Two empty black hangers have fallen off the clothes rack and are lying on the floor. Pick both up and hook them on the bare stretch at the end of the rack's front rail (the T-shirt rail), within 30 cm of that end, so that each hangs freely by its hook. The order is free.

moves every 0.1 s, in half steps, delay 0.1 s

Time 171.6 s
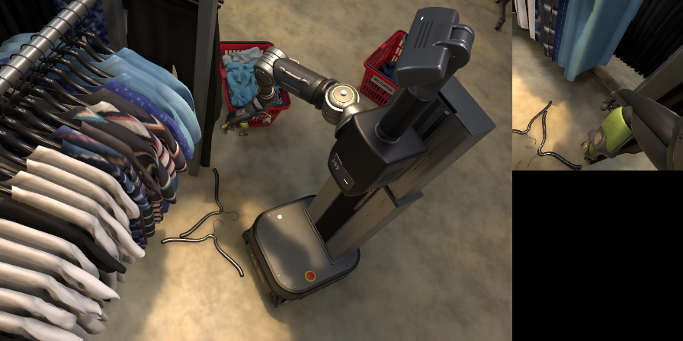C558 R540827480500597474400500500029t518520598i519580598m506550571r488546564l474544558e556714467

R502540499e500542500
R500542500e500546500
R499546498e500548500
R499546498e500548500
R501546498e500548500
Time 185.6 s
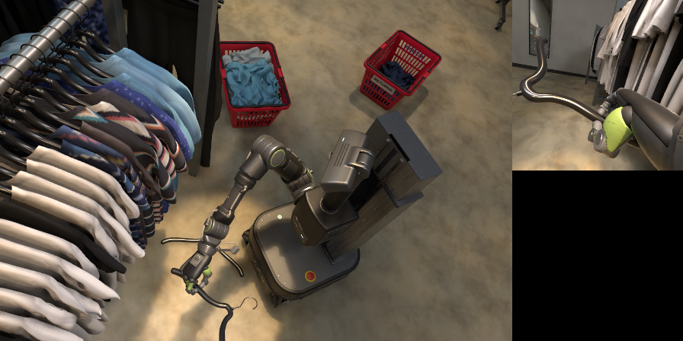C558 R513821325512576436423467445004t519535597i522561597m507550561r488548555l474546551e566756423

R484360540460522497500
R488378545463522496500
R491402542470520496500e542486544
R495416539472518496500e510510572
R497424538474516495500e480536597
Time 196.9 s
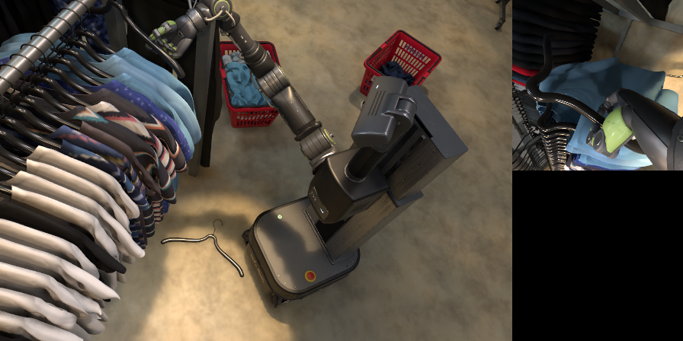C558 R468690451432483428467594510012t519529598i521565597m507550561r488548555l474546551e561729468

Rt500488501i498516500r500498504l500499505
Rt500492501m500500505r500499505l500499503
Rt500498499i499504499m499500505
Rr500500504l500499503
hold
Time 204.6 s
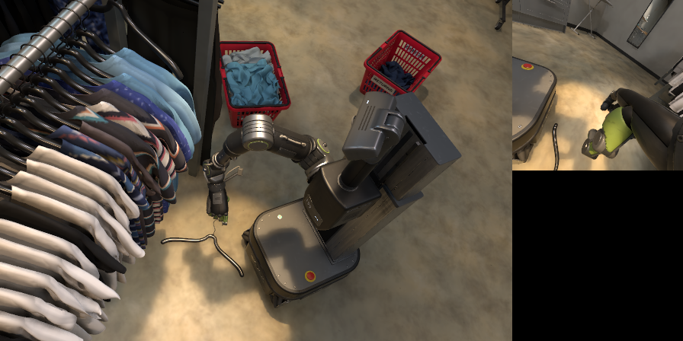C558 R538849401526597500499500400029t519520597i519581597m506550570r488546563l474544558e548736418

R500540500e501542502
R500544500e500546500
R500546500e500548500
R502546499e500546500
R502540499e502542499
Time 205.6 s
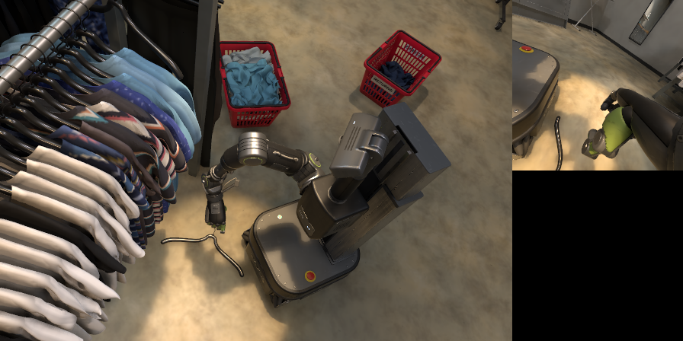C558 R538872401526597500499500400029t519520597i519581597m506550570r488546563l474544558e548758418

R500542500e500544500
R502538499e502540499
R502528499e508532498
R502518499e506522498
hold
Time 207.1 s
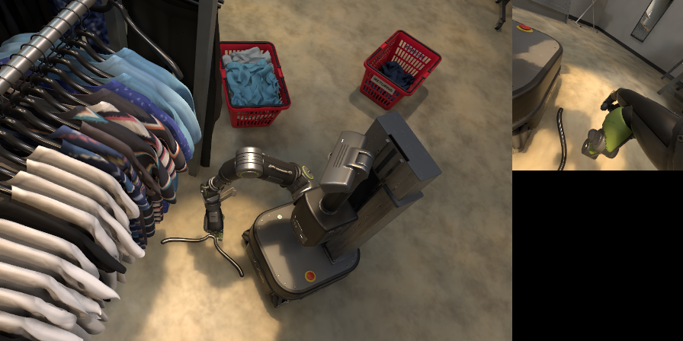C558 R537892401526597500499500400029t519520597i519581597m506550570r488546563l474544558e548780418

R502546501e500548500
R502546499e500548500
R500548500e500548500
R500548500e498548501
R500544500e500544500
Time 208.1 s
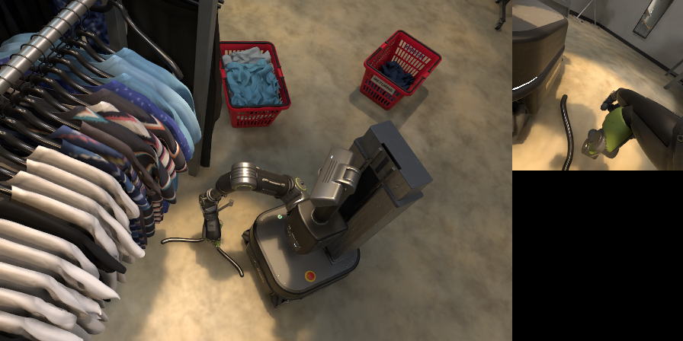C558 R537916401526597500499500400029t519520597i519581597m506550570r488546563l474544558e548803418

R500540500e500542500
R500540500e502542499
R500542500e502544499
R500544500e502546499
R500538500e504540499
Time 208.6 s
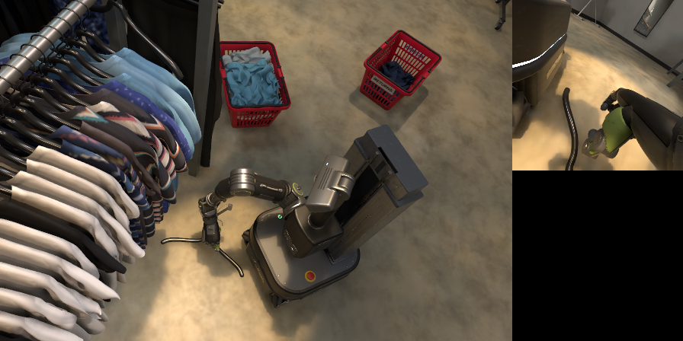C558 R538927401526597500499500400029t519520597i519581597m506550570r488546563l474544558e548814418

R500526500e506530498
R500514500e504518499
hold
hold
hold
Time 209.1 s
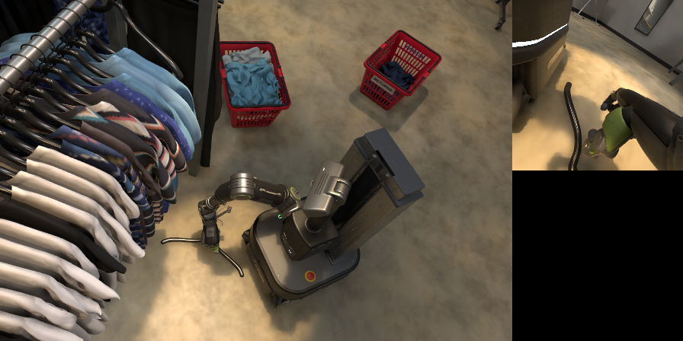C558 R538932401526597500499500400029t519520597i519581597m506550570r488546563l474544558e549818418

R488506501
R473510506
R450518514
R431526520
R415532524
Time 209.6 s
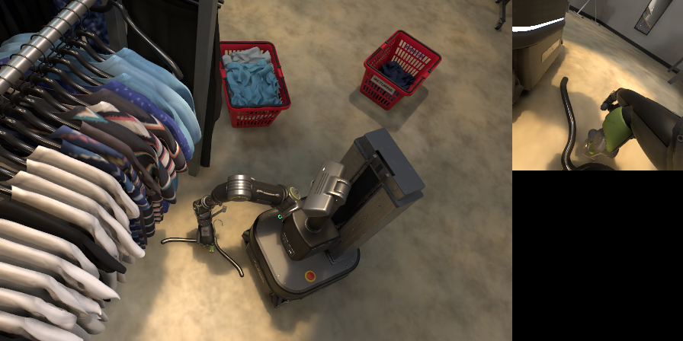C558 R528935403526597500499500400029t519520597i519581597m506550570r488546563l474544558e546825418

R409532524
R407532525
R411532524
R419536523
R430538518499500502500
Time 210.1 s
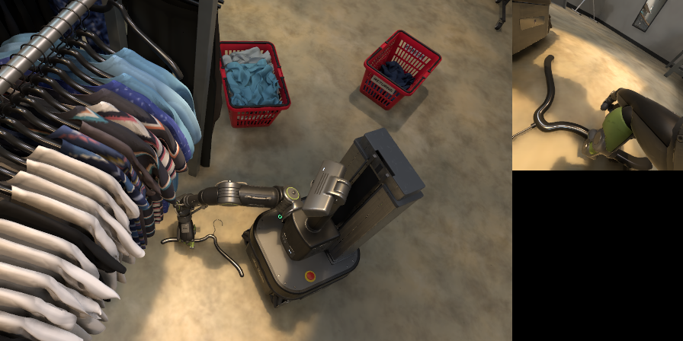C558 R506944409527596500500500400029t519520597i519581597m506550570r488546563l474544558e539844420

R452540514
R473540508
R488536501
R496530501
R500522500
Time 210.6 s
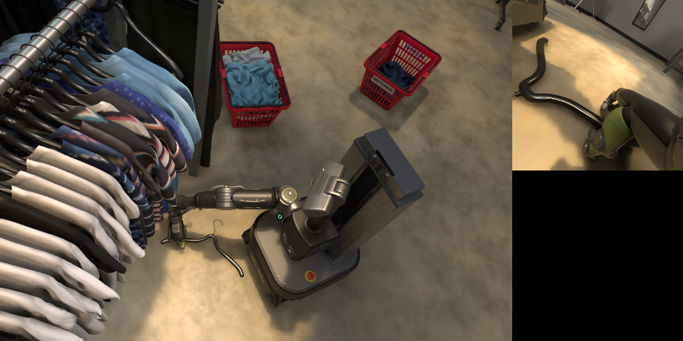C558 R499953411526597500500500400029t519520597i519581597m506550570r488546563l474544558e539860424

R500514500
Rm500500502r500501502
hold
hold
Rm500500503r500500503
hold
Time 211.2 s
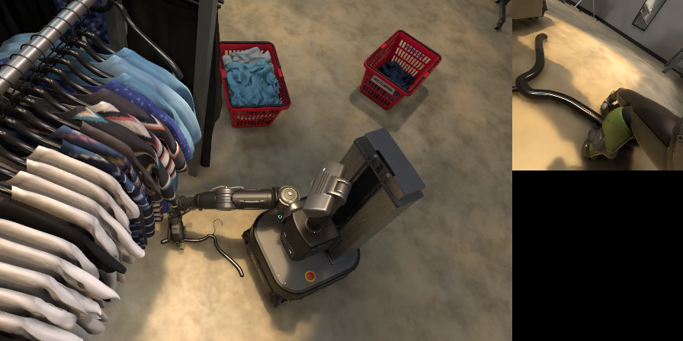C558 R499954411524597499500499400029t519520597i519581597m506550569r488546562l474544558e539860424

Rm500500503r500500504
Rt500505500i501496501m500500502r500500502
hold
Ri501495501m500500501
Rt499503500i500495500
Rt500502500i500495500
Rt500502500i500495500
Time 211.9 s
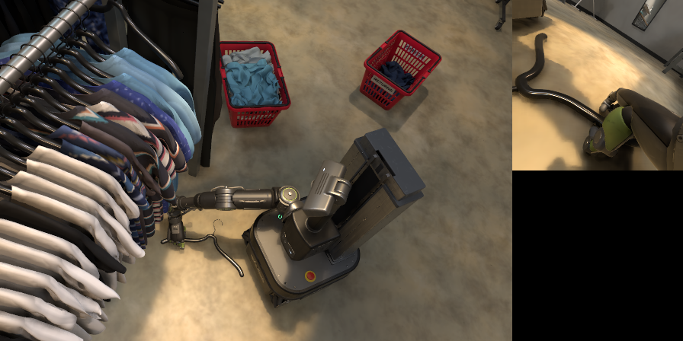C558 R499954410524597499500499400021t518525598i520575598m506550569r488546562l474544558e539860424

Rt500502500i501495500
Rt500503500i501495500
Rt500503500i501495499
Rt500504500i501495499
Rt500504500i501495499
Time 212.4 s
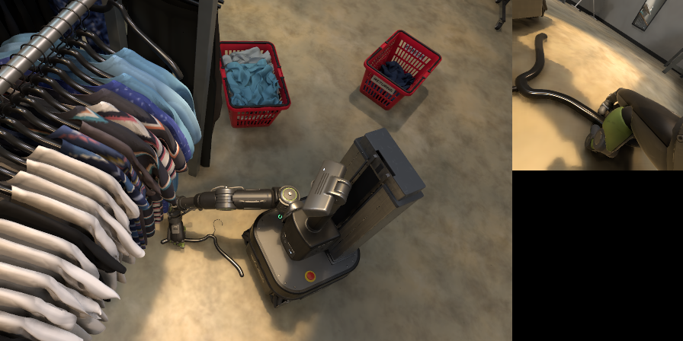C558 R499954410524597499500499400013t519529598i521567597m506550569r488546562l474544558e539860424

Rt500504500i501495499
Rt500504499i500495499
Rt500498499i500495499
Ri500498499
Rt501509495i501494496m500500501r500500501l500500499
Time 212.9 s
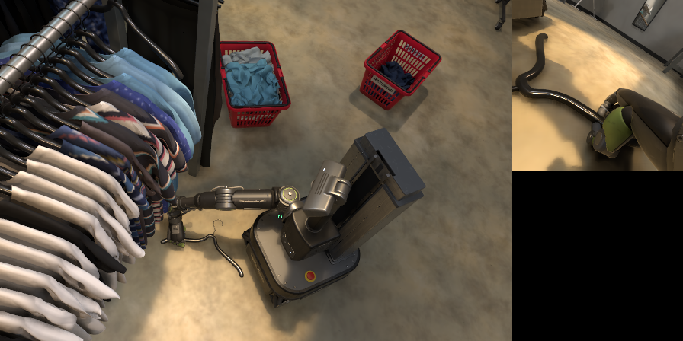C558 R499954410524597499500499400008t519531597i522561597m506550569r488546562l474544558e539860424

Rt503519490i503487491m500500498r500501499l500500498
Rt504524485i504482487r500500498l501500498
R506506505m500500498r500500498l501500498
R505500503t504522486i505481486m500500498r500500498l501500498
R505488503t503521486m500500498r500500498
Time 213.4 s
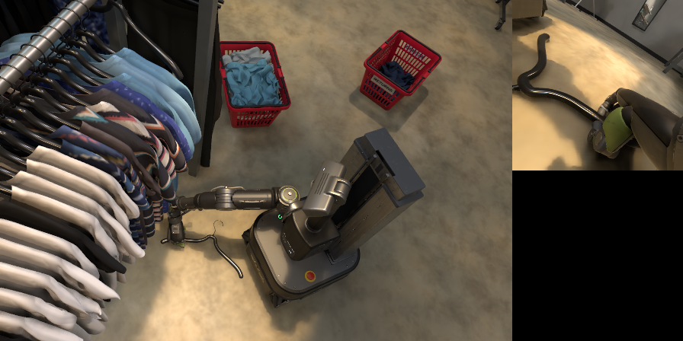C558 R499954411525597499500499400004t519535596i522562597m506550567r488546560l475544555e539860424

R502474501i505480484m500500498r500500498l500500498
R500456500t503519487i505481485m500500498r500500498l500500498e499454502
R500440500i505480484m500500498r500500498
R500436500t502515490i504483487m500500498r500500498l500500498
R499444498t502516490m500500498
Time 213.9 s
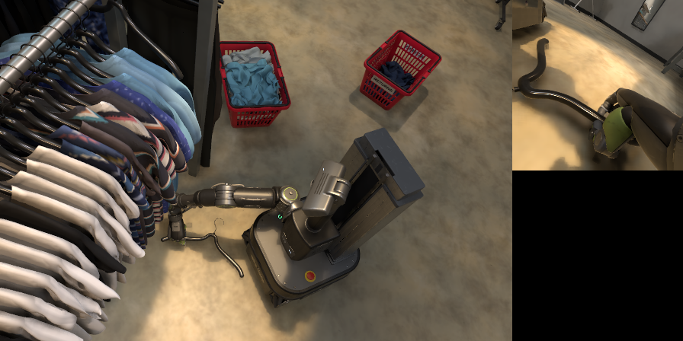C558 R499945411525597500499500400004t519536596i521562597m507550564r488547557l475544553e539849423

R500464500t503518488i505481485m500500498r499501499l500501499
R502482499t503520486i505479483
hold
Rt503520487
Rl500501499
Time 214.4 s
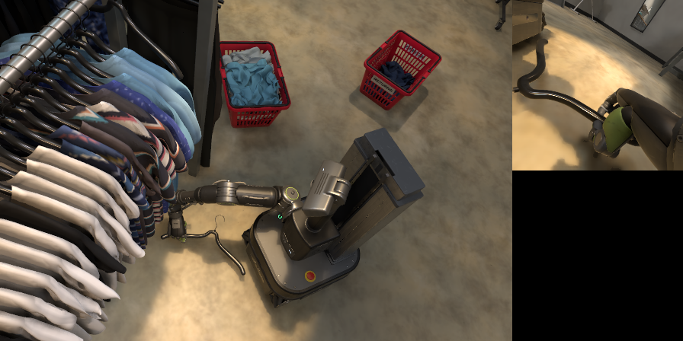C558 R499939411525597500499500400004t519536596i522562598m507550561r488548555l475545552e539845423

hold
hold
R498498501
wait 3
R505496494494502500500
R510492485486502502500
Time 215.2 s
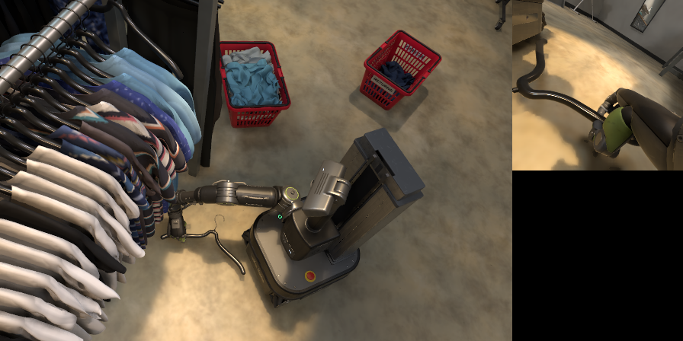C558 R499939411526597498499499400004t519536596i522562598m507550561r488548555l474546551e539845423

R518486470473506506500
R527478457462510507500
R533468447452514506500
R535458440444516501500
R532448439441518498500
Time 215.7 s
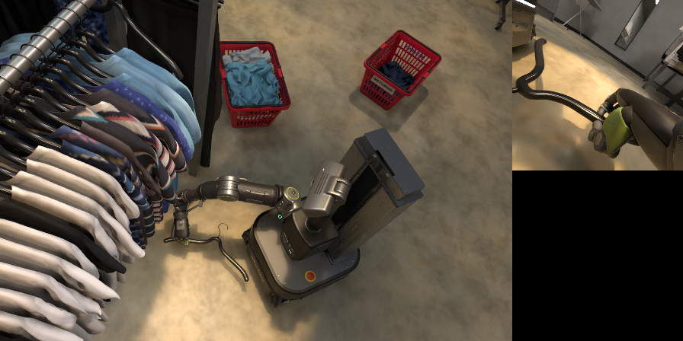C558 R506933399519591464491465407004t519536596i522561598m507550561r488548555l474546551e540840430

R531440441442520494500e508496550
R529432442441520490500e509502552
R527426442440520486500t503519488i505479482
R524420445441518484500
R522414448441516482500
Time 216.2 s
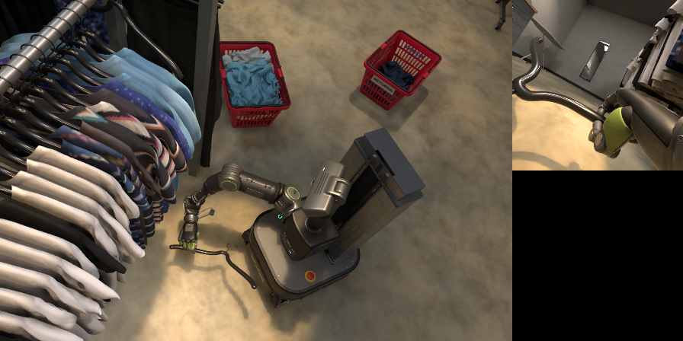C558 R512917384516564425474429434004t518536596i522561598m507550561r488548555l474546551e542840441

R520406448441514482500
R517402449442514479500
R515394452442512479500
R514390454442512479500e506508519
R511382459442512479500e505508517
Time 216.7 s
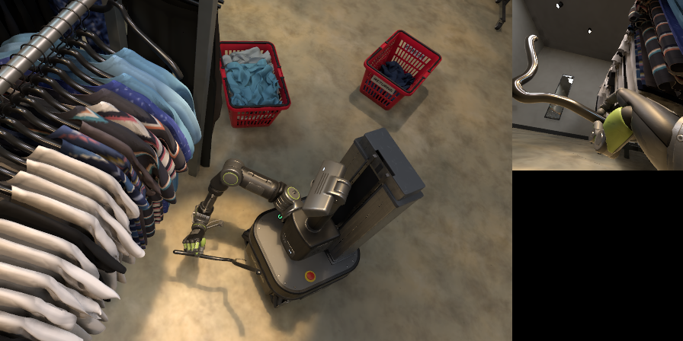C558 R517889370511512401454413484004t518536596i522561598m507550561r487548556l474546551e543841446

R506378463444512479500e506500513
R503374468446512478500e504498507
R501372475446510478500
R499370482448512480500t505519489i505479481
R496368487452512478500
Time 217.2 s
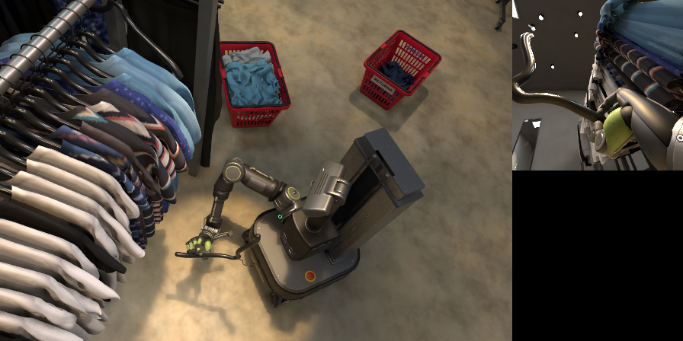C558 R517859363501469405440424524004t517536596i522561598m507550561r487548556l474546551e545840449

R494366493454512478500
R492364502456514477500
R491366511458514477500
R492366517462514476500
R493368527464514475500
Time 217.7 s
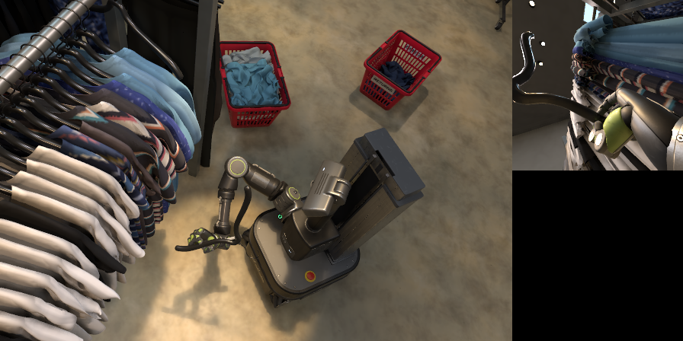C558 R514825364481438424432452556004t517536596i522561598m507550561r487548556l474546551e547834450

R493370535466514475500
R496374543468514474500
R498374551469514473500
R501380562471512473500
R503384570473510470500
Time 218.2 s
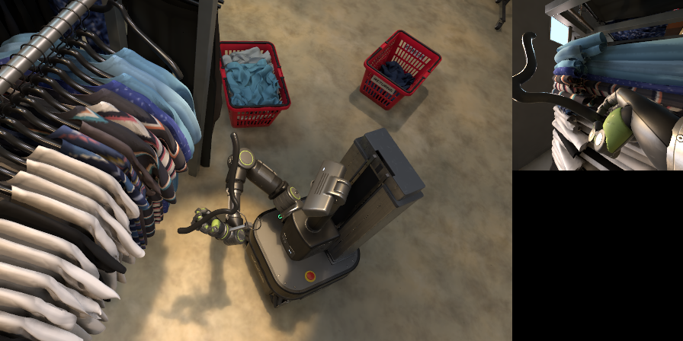C558 R512793375458426447433486573004t518536596i522561598m507550561r487548556l474546551e552827454

R510390578473506470500
R512394586474504468500
R517402595476502467500
R519410601475498465500
R521422610475492464500
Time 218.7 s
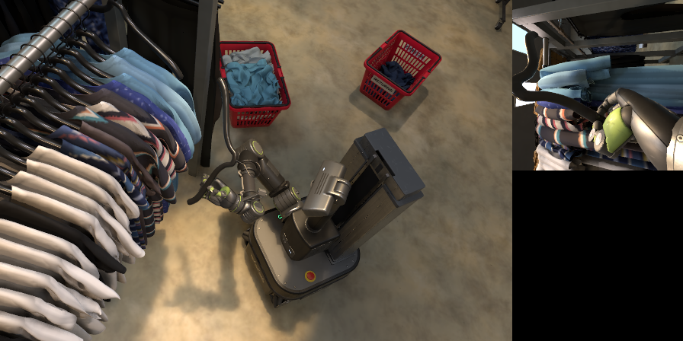C558 R515765400435431467437524574004t518535596i522561598m507550561r487548556l474546551e560823462

R521432617475486464500
R518450622478482460500t504519490i505480480
R515466623480476458500
R506486623479470456500
R495504620481466456500
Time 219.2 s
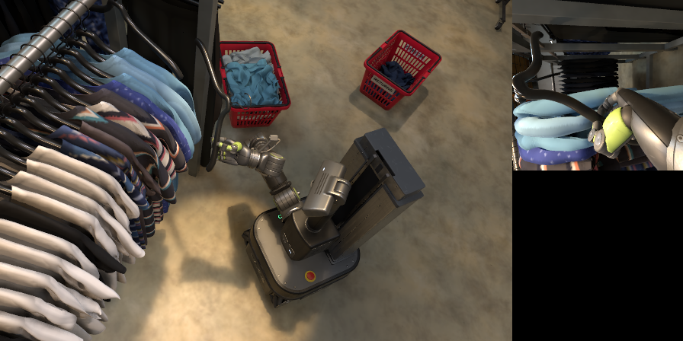C558 R518754430420451466441559555004t519535597i522561597m507550561r487548556l474546551e568826471

R481528607483462455500
R469548594487462454500
R454568580488464451500
R448578565490468451500
R445580549492472452500
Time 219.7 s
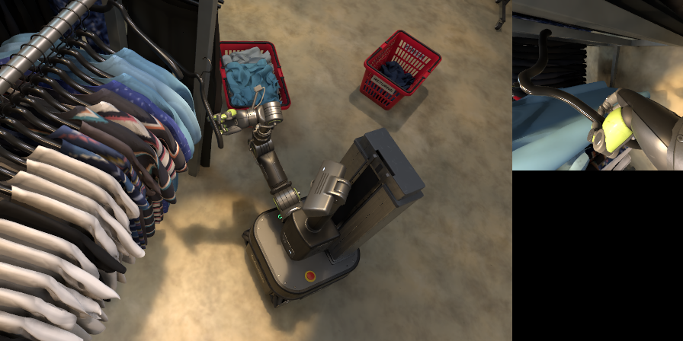C558 R511766451419476447455584531005t519534597i522560597m507550561r487548556l474546551e570831475

R452574535495478460500
R464556521496484470500
R476538511498492480500
R488518503501496489500
R496506501501500496500
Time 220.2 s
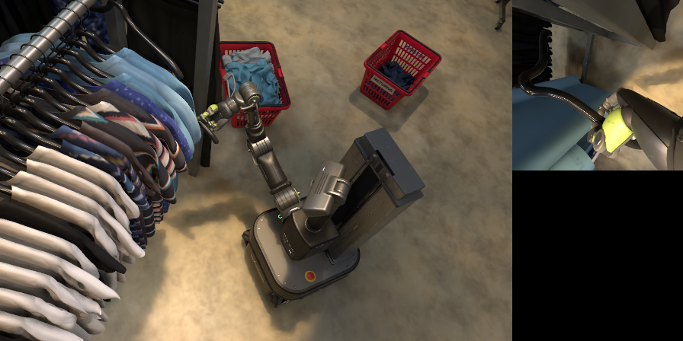C558 R502781458424495436476595522005t519534597i522561596m507550561r487548556l474546551e569831474

hold
hold
R501496498
hold
hold
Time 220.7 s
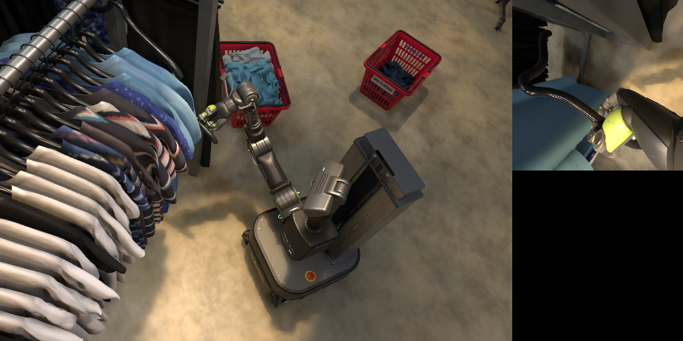C558 R502781458424496436477595522005t519534597i522561597m507550561r487548556l474546551e569831474

R499492498e493496498
R499484498e493490498
R499478498e498482499
R502472499e501474502
R502464499e501468502
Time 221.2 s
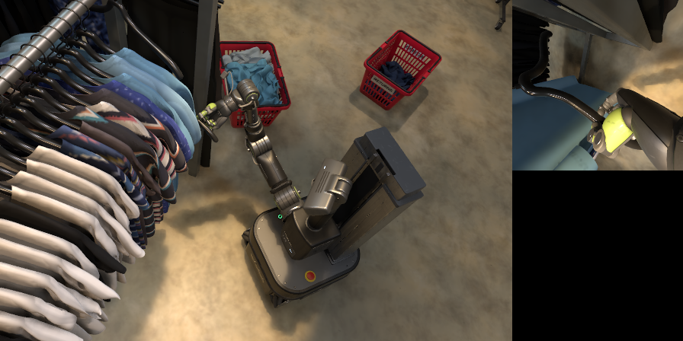C558 R502777458424496436477595522005t519534597i522561597m507550561r487548556l474546551e568827473

R501458498e501460502
R500454500e500456500
R500446500e499448496
R501438498e498442494
R501442498e501446496
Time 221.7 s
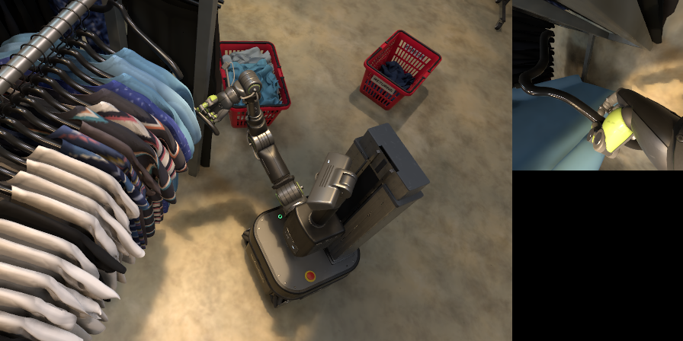C558 R502765458424496436477595522005t519534597i522561597m507550561r487548556l474546551e568815472

R501452498e500454500
R500458500e501458502
R500456500e500458500
R499456498e500460500
R499454498e500458500
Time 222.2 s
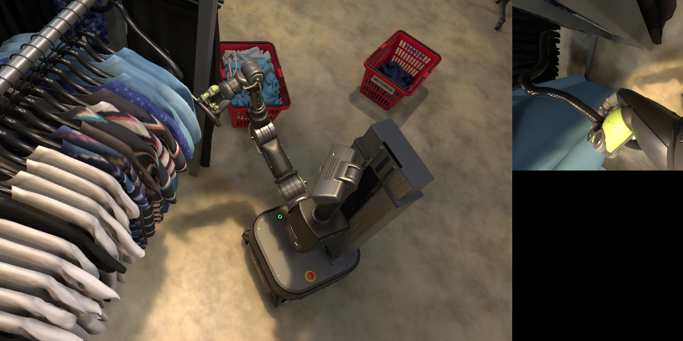C558 R502754458424496436477595522005t519534597i522561597m507550561r487548556l474546551e568803472

R501456498e501458502
R502458499e501460502
R500458500e501462502
R499454498e500456500
R501454498e500456500
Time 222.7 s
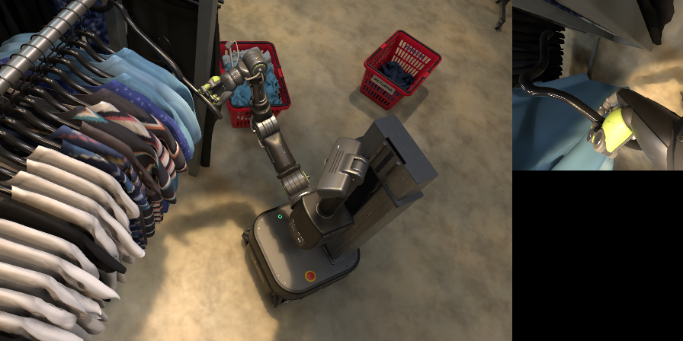C558 R501742458424496436477595522005t520534597i522561597m507550561r487548556l474546551e568793472

R501454498e500456500
R502456499e501458502
R499456498e501458502
R501456498e501458502
R501456498e500458500
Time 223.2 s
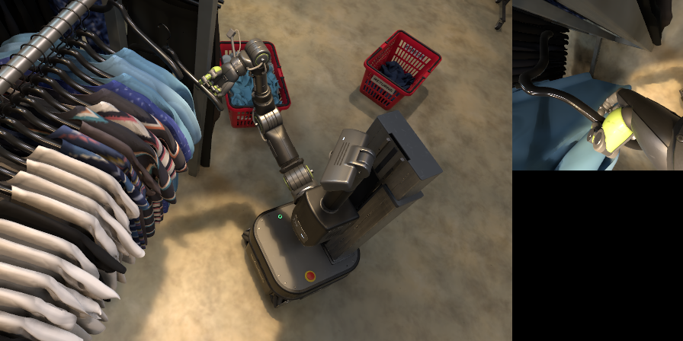C558 R501732458424496436477595522005t520534597i522561597m507550561r487548556l474546551e568782472

R501458498e501462502
R499454498e500458500
R500454500e500456500
R501454498e500456500
R501456498e501458502
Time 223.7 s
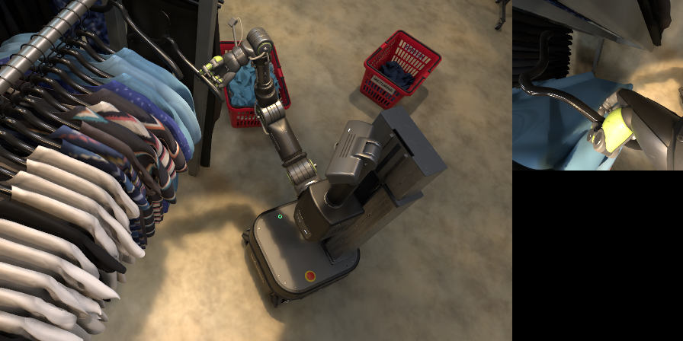C558 R502720458424496436477595522005t520534597i522561597m507550561r487548556l474546551e568771472

R501454498e500456500
R502454499e500458500
R501456498e500458500
R499458498e501462502
R499458498e501460502
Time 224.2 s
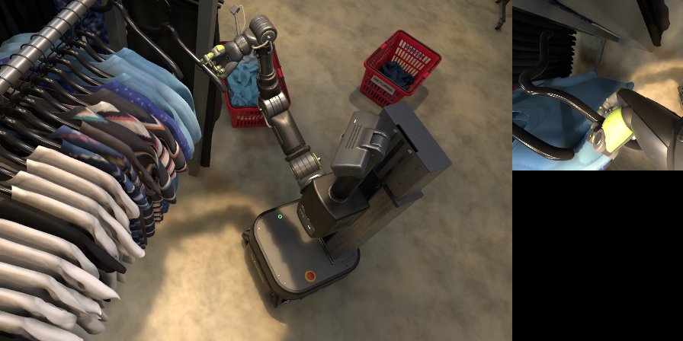C558 R501711458424496436477595522005t520534597i522561597m507550561r487548556l474546551e568760472

R502454499e500458500
R501454498e500456500
R501454498e500458500
R499458498e501460502
R500456500e501460502
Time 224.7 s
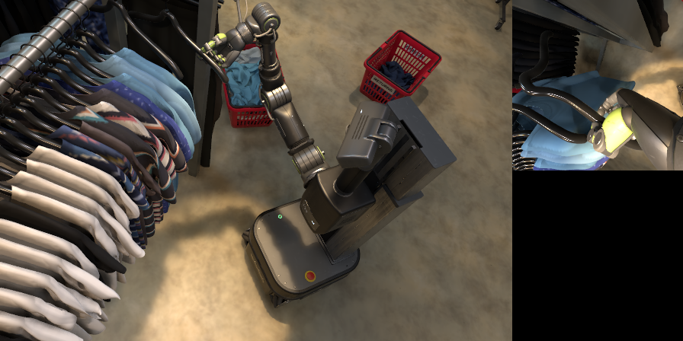C558 R501699458423496436477595522005t520534597i522561597m507550561r487548556l474546551e568749472

R501454498e501456502
R501452498e500456500
R501454498e500456500
R501456498e500458500
R501456498e501460502
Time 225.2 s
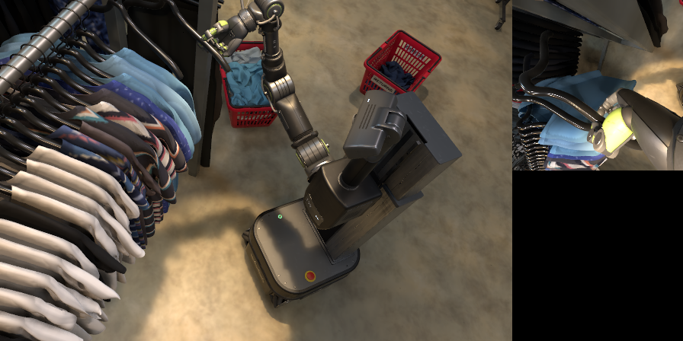C558 R501689458424496436477595522005t520534597i522561597m507550561r487548556l474546551e568738472

R501460498e502464506
R501468498e502470508
R499476498e501478504
R499482498e501484502
hold
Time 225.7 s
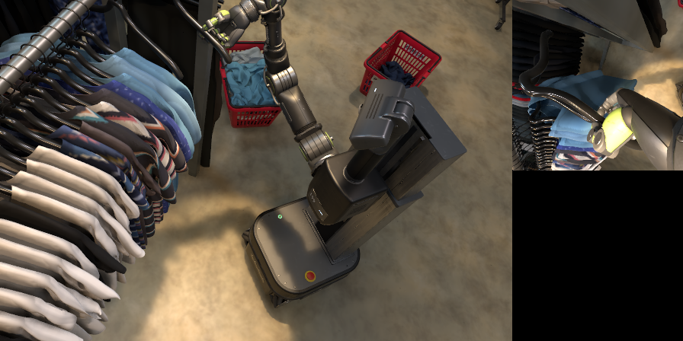C558 R501682458423496436477595522005t520534597i522561597m507550561r487548556l474546551e568731473

hold
hold
R493496496499498502500
R481496491499496504500
R462498484498494507500
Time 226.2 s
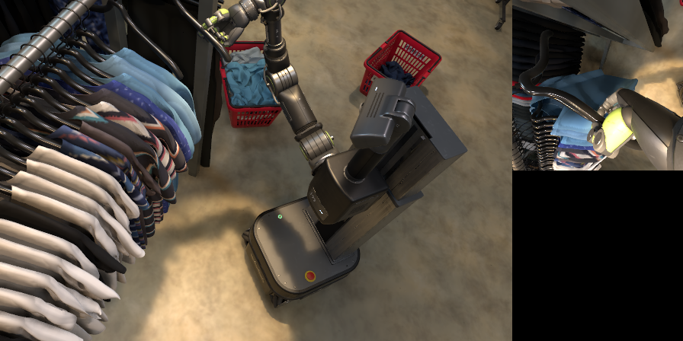C558 R499681457425494434475595521005t520534597i522561597m507550561r487548556l474546551e568731473

R448500480496492509500
R441502475495492510500
R440500478493492510500
R443500483495492510500
R450500492496494509500
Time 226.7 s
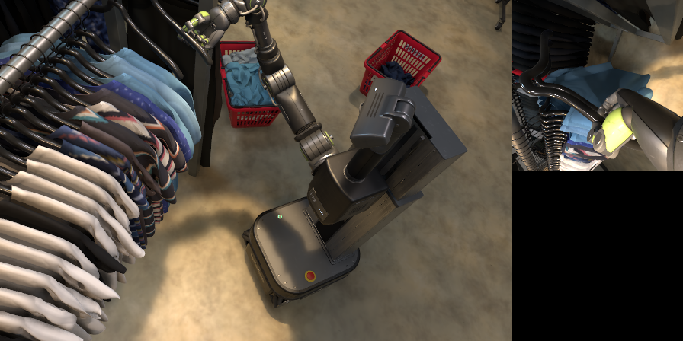C558 R485682453430486430468594514005t520534597i522561597m507550561r487548556l474546551e565731471

R461500501
R467502509499500502500
R474506512
R479512512
R484516511
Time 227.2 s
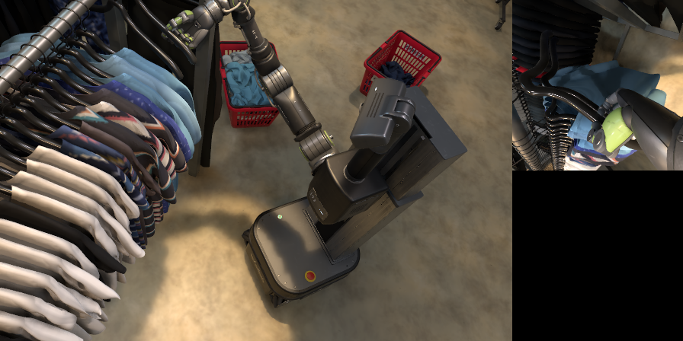C558 R477684455431484429465593513005t519534597i522561597m507550561r487548556l474546551e563729468

R488518508
R488520508
R488522508
R489520505
R491518505
